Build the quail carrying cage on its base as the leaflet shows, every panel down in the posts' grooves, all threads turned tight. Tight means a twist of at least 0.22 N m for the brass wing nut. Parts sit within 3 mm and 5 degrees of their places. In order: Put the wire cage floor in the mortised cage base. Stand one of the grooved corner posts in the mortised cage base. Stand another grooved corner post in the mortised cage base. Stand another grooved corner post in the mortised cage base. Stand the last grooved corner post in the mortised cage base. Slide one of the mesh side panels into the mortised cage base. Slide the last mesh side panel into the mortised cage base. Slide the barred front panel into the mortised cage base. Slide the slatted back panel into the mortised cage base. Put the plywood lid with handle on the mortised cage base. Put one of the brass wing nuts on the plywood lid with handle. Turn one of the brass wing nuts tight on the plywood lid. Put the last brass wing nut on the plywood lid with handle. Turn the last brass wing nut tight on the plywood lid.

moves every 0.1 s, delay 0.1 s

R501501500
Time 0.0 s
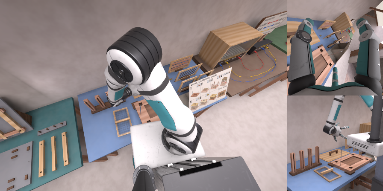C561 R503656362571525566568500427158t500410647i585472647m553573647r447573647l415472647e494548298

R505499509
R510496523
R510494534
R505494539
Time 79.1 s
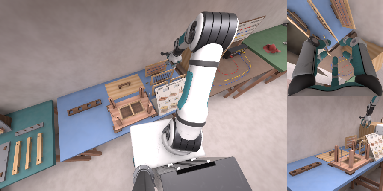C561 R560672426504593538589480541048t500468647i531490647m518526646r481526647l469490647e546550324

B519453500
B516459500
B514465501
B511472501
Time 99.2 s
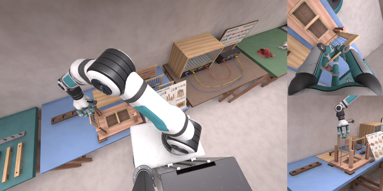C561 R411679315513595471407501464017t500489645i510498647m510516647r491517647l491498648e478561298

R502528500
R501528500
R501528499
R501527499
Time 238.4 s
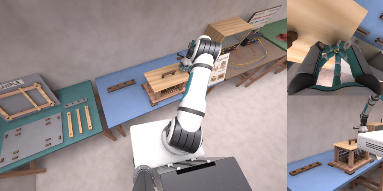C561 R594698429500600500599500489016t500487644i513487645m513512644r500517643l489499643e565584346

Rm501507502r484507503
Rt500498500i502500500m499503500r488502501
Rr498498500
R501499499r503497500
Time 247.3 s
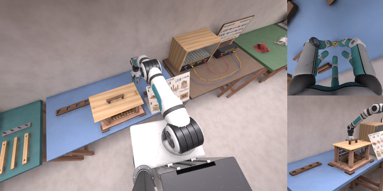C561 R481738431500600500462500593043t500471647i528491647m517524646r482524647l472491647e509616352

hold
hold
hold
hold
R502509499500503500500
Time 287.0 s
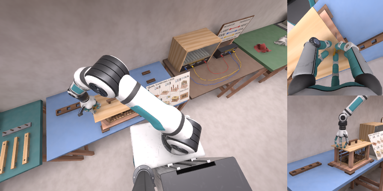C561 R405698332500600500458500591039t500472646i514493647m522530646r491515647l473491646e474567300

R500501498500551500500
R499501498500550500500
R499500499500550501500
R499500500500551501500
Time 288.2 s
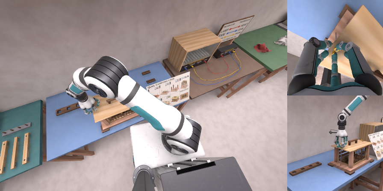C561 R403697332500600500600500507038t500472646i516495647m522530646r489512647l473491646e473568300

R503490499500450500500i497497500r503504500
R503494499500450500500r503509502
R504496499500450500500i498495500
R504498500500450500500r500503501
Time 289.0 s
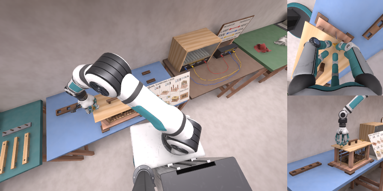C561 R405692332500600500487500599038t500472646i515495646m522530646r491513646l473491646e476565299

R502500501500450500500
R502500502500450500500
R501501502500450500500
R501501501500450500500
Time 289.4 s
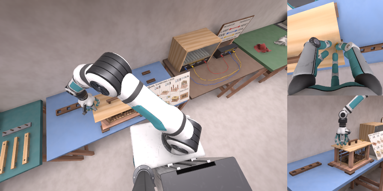C561 R405692333500600500428500569038t500472646i515495646m522530646r491513646l473491646e476565299

R501500501500450500500
R500500502500450501500
R500501502500450501500
R500505501500450500500
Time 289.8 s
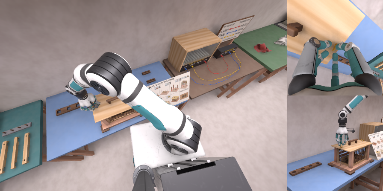C561 R405692334500600500400500499038t500472646i515495646m522530646r491513646l473491646e476565300

R499510500501450500500
R500512500501476500500
R502511499500518500500
R503508499500543500500
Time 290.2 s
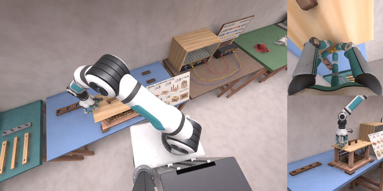C561 R404696334500600500419500442038t500472646i515495646m522530646r491513646l473491646e474567300

R503504499500550500500
R502501498500551500500
R502500497500550500500r499500500
R502500497500550500500i501503501r498497500
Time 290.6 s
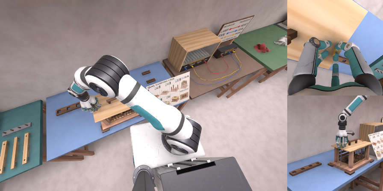C561 R405698334500600500402500519039t500472646i514492646m522530646r492516647l473491646e474568301

R502500498500551500500i503508501r496493499
R501500498500551501500r496490498
R500501498500550501500i504509501r497488497
R500501498499550500500r498487496
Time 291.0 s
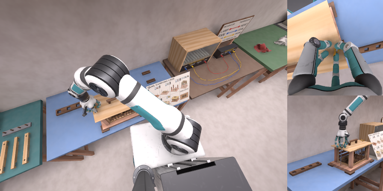C561 R405698333500600500443500582040t500472646i514491647m522530646r492517647l473491646e474567300

R500501498499551500500i505509500r499486495
R500501498500551500500
R500500498500551500500
R499500498500551500500
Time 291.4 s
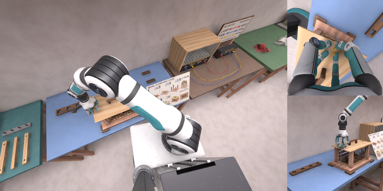C561 R404698332500600500516500599039t500472646i516493647m522530646r492514647l473491646e474568300

R499500499500551500500
R499500500500550500500
R499500500500550500500
R499500501500551501500
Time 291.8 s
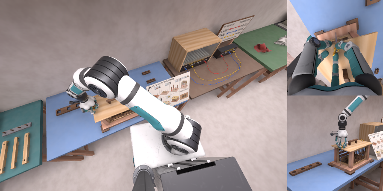C561 R404698332500600500581500559039t500472646i516492647m522530646r492514647l473491646e473568300

R499500501500551501500
R500500501500549500500
R500500501500532500500
hold
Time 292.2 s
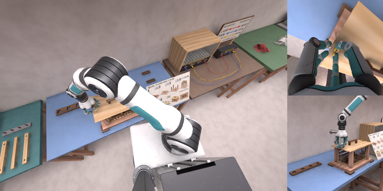C561 R403698332500600500600500491039t500472646i516492647m522530646r492514647l473491646e473569300

R501500500500502500500
hold
Ri500503499r499499499
R505492501i500501500r499500500
R509484502500498500500i501500500r500499500
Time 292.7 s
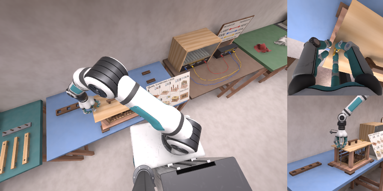C561 R403698332500600500599500487039t500472646i516492647m522530646r492514647l473491646e473569300

R509487501500481500500t500499500m501501500r500501500l499500500
R506496500500460500500t500498500i502503500r500501500
R501500500500450500500i505500500m501502500r497504500l498500500
R501501499500449500500t500499500i508500500m500501500r494506500l499500500
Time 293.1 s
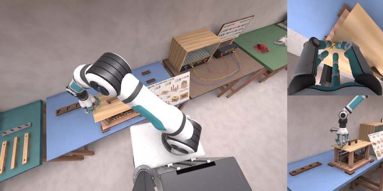C561 R405693333500600500598500518040t500471646i516491647m522530646r491515647l473491646e476565300

R501501499500449500500t500501500i510499500m499500500r493508500l501500500
R501500500500448500500m499499500r494507500l501500500
R501500500500448500500m499498500r496504500
R501500500500449501500m499497500
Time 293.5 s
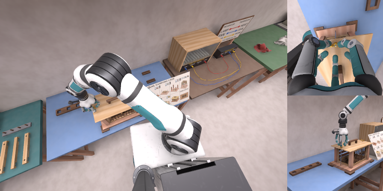C561 R405693333500600500556500583046t500471646i525491647m522531646r485522647l472491646e475565300

R501500499500449501500i501500500m498497500
R501500499500448500500m498497500
R501501500500448500500
R501501500500449500500m498498500
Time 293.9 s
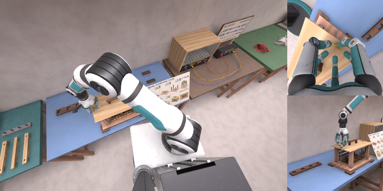C561 R405693333500600500479500598046t500471646i527491647m520528646r483523647l473491646e476565299

R502500500501449500500m498498500
R501500499500448500500m498497500
R501500499500449500500
R501501500500454500500
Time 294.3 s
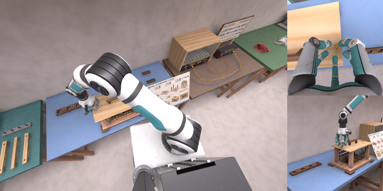C561 R405693333500600500416500554044t500471646i527491647m518525646r483523647l473491646e475565300

R501500500500470500500
R501500500500487500500
hold
hold
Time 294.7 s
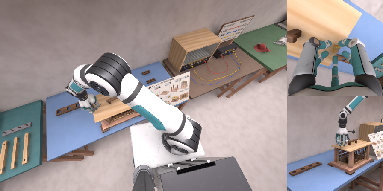C561 R405693333500600500400500509043t500471646i527491647m517524646r483523647l473491646e475565300

R501501500500495501500
R501502500500489501500
R502503500500485500500
R501503500500484500500
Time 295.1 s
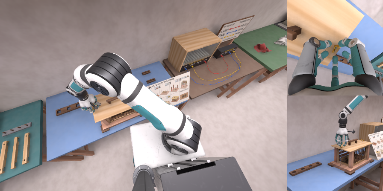C561 R405694333499600500400499500042t500471646i527491647m517524646r483523647l473491646e475565300

R501505500500487500500
R501507501500491500500
R500510501
R500512500
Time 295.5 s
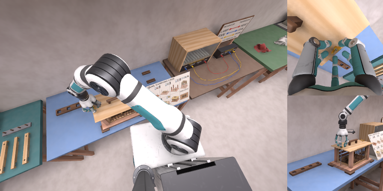C561 R405696333500600500402500480042t500471646i527491647m517524646r483523647l473491646e475566300

R501509499
hold
hold
hold
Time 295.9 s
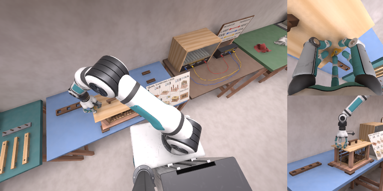C561 R405699333500600500402500480042t500471646i527491647m517524646r483523647l473491646e473568301

Rt500501500i498501500r501498500l501501500
Rt500505500i495502500m498497500r503496500l504502500
hold
Rt500505500i495502500m498497500r503496500l504501500
Rt500505500i494502499m497497500r503496499l505501500
Rt500505500m497497500r503496499
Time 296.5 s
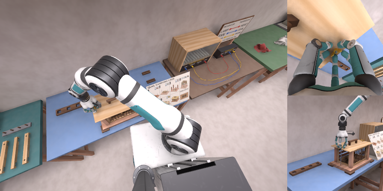C561 R405699333500600500402500480033t500476646i522493647m516521646r486519647l476493646e473568301

Rt500505500i495502500m497497500r503496500l505501500
Rt500505500i496502500m498496500r503496500l505502500
Rt500505500i496502500m498496500l505502500
Rt500505500i495502500m498496500r503496500l505502500
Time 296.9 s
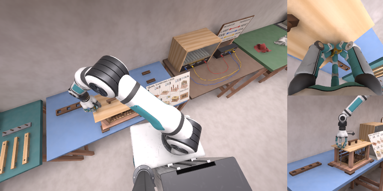C561 R405699333500600500402500480022t500483647i517495647m513518646r489515647l482494647e473568301

Rt500505500i495501500m497496500r503496500l505502500
Rt500505500i495501500m497496500r500500499l505502500
Rt500505500i494502499m497496500r500501499l506502499
Rt500505500i494502499m500500499l506502499
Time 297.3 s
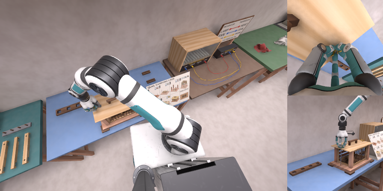C561 R405699333500600500402500480015t500488647i513496647m511514647r490514647l486495647e473568301

Rt500506500i499501499m500500499l506502499
Rl507502499
Rt500501499l508503501
Rt500504498i497500498m499498499r501499499l509503500
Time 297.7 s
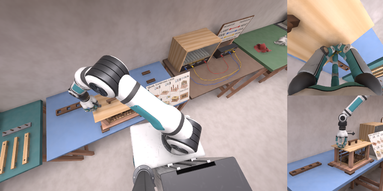C561 R405699333500600500402500480015t500491648i512497648m511515647r489515647l489496648e473568301

Rt500510494i488503494m493491495r506492495l511504492
Rt500517491i481506488m489485490r510485490l519506484
Rt500520487i476507483m486481485r513482486l524508478
Ri477506484m487482486r512483487l524507480
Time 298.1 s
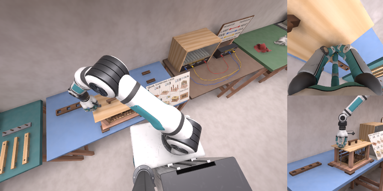C561 R405698333500600500402500480010t500493647i510498646m509513646r491512645l490497648e473568301

Rt500518488i478506485m488483487l524507482
Rr511484488
hold
R500502499501503500500
R501502499501519500500
R501503498500537501500r511483488
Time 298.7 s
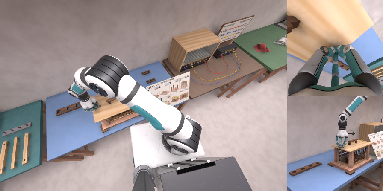C561 R405698333500600500401500486008t500493647i510498646m509512645r492513645l490498647e473568301

R501503498500544501500t500517489m488486490
R500503497500546500500r508480487
R500503497500547500500
R499503498500547500500m487488489
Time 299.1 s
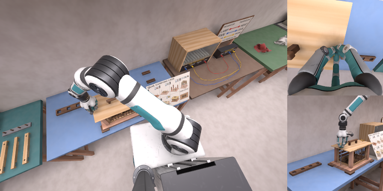C561 R405698333500600500413500549008t500494647i509496646m510510645r494514645l491500647e473568300

R499503498499546500500m486488489r507479487
R499503498500546500500
R499503499500547500500
R499503499500547500500
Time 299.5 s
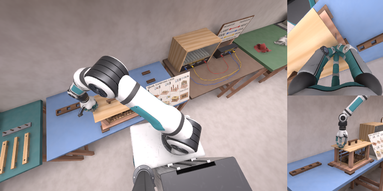C561 R404698332500600500465500594008t500494647i509497646m510510645r494514645l491500647e473568300

R499503500500547500500
R499503500500547501500r507478486
R499503501500547501500m486489490r506478486
R499503501499547500500r506478487
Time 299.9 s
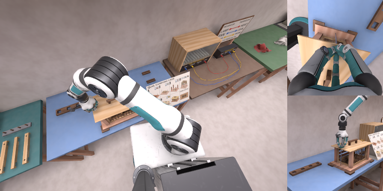C561 R403698332499600501534500594008t500494647i509496646m510510645r494514645l491500647e473568300

R500503501499547500500
R500503501500544500500
R501503501500528500500i482509487m484490490r504476486l523503484
Ri481510486m484486487r506478487l522501485
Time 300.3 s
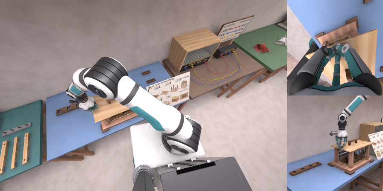C561 R403698332500600501583500556011t500495646i507494645m513510646r498518645l493503645e473569300

hold
hold
R501502503t500513491i484509488m486487488r505483489l515501489
R501501503t500498498i497504495m494497495r498492496l501496497
Rt500483500i513499500m502508500r489504501l483491502
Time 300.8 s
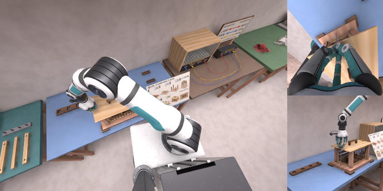C561 R403698332500600501585500553010t500495646i508493646m514509646r503516643l494504644e473568300

R501500503t500478501i519497501m504513501r484510504l481490502
Rt500482501i516498501m505514502r482511504l481491503
Rt500489501i515501502m502510502r485510504l488494502
Ri508503501r485503502
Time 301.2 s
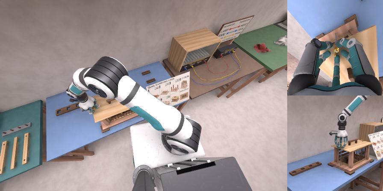C561 R403698332500600500585500552038t500474646i524488646m518521646r488525646l476494646e473568300

Ri502503500m499501500r495498500l498498500
R501494500t500496500i503501500m502503500r498498500l497498500
R501485500500501501500t500493500i505499500m504505500r500502499l494497500
R501476499502500504500t500490500i508497500m506508500r497506500l491497500
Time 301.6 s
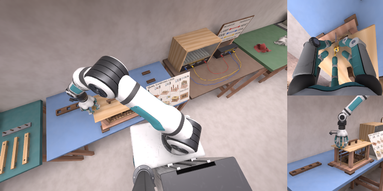C561 R403697332500600500586500552045t500471647i529491647m517524647r480526647l472491646e473568300

R502470498505500508500t500489500i510496500m507509500r495508500l489496500
R503465497507500512500t500492500i508497500m505507500r495507500l491497500
R505463496508500513500
R506465494507500513500
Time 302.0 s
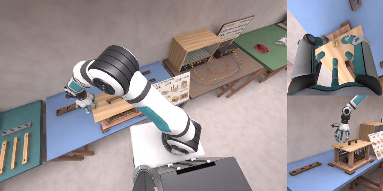C561 R403682332485599508585508552067t500458647i539487647m524533647r476533647l461487647e482557295

R507470491506500512500l499500500
R510476490506500509500
R511481491504500507500
R512487497502500504500
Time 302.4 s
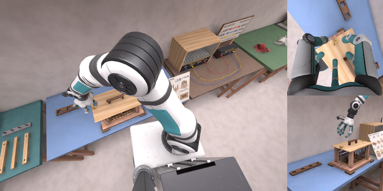C561 R406669328470594518583517553070t500457647i541487647m525534647r475535647l459487647e495544288

R512492502
R507497502
R503500501
hold
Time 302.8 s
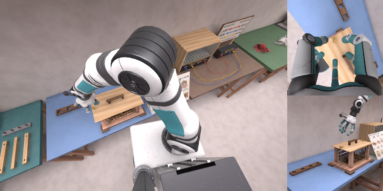C561 R409666328468593519583518553070t500457647i541487647m525534647r475535647l459487647e500541286

R502500500
hold
hold
hold
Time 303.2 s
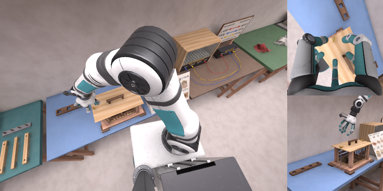C561 R409666328468593519583518553070t500457647i541487647m525534647r475535647l459487647e500541286

hold
hold
hold
hold
